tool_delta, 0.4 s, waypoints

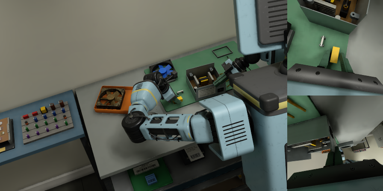R 207 1143 1150, -78 60 -19, 24 0 -97, 2. L 12 1207 1131, 48 86 17, 32 1 -95, 32. Base. Camera 1235, -9 71 69, 99 13 0

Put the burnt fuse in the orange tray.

R506500505500500500498 L537498465500500500500 B500500500
